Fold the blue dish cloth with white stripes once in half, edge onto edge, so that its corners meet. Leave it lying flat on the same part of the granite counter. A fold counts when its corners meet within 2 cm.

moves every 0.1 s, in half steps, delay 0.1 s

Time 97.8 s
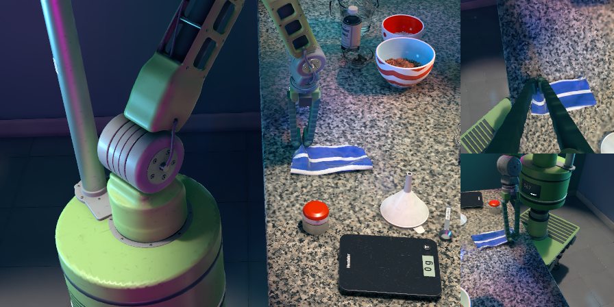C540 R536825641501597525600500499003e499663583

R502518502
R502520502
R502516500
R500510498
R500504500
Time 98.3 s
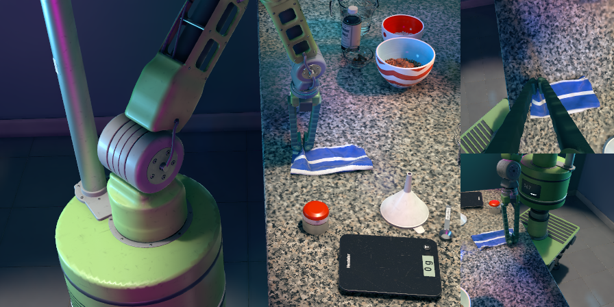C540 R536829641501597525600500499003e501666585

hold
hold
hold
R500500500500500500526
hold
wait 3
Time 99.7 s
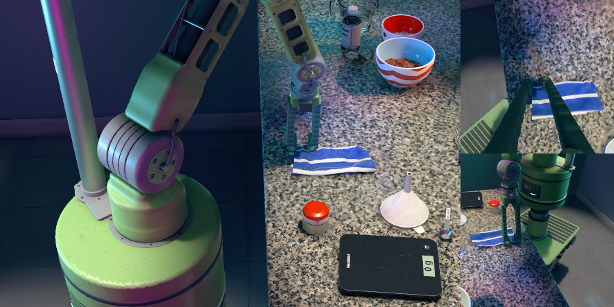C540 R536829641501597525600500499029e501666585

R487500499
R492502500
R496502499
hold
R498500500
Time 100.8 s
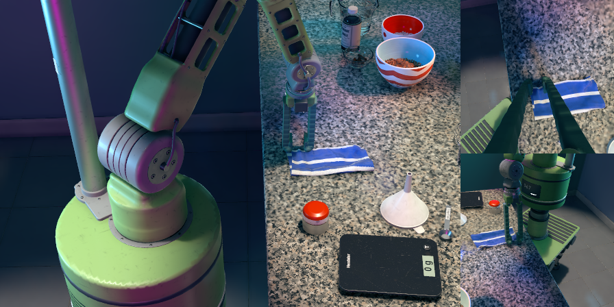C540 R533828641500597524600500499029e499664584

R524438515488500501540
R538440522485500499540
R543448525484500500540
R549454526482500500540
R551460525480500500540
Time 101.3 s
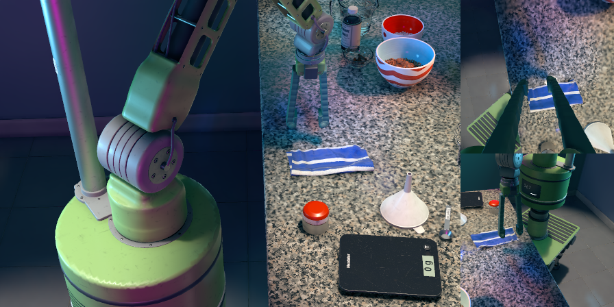C540 R542810646500599512600500499066e496663585

R544468521484500500540
R532478513488500501540
R516488507494500499540
R505496503500500498540
R498500500502500500533
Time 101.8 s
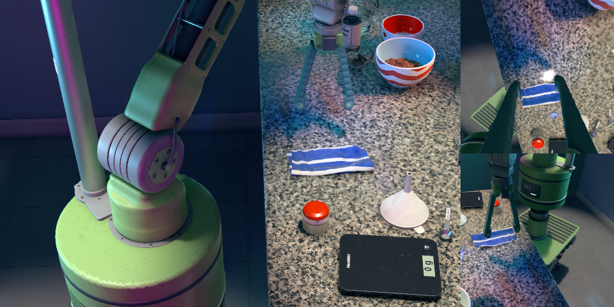C540 R551804650500600499600500499111e498668589

R500500500
hold
hold
hold
hold
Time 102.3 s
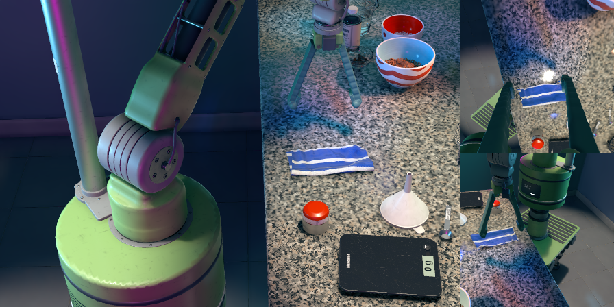C540 R550804650500600500600500499140e499668589

hold
hold
hold
hold
hold
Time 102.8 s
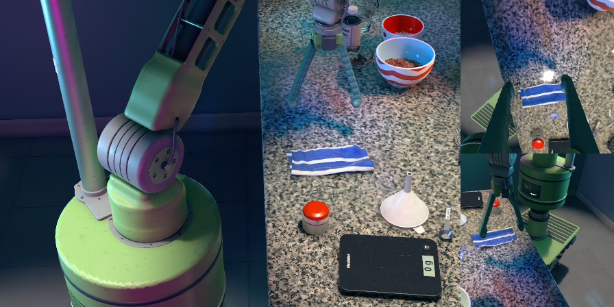C540 R551804650500600500600500499140e499668589

hold
hold
hold
hold
hold
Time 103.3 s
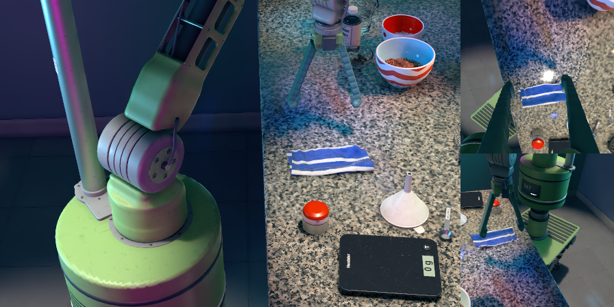C540 R550804650500600500600500499140e499668589

done
